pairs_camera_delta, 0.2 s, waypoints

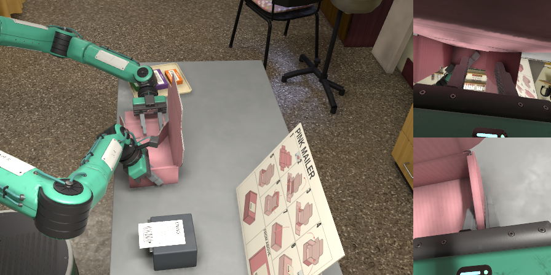R -145 125 1400, 52 57 64, 18 66 -73, 9. L -178 -22 1546, 17 89 -42, 98 -10 18, 44. Base. Camera 1847, 5 -75 -66

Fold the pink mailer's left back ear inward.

R: position x=+0 y=+6 z=+4 rotation rx=+0.4 ry=+1.0 rz=-1.0 grip=-1 | L: position x=+6 y=+2 z=-8 rotation rx=+0.0 ry=+0.1 rz=+0.1 | base forward=+0 left=+0 turn_left=+0.0
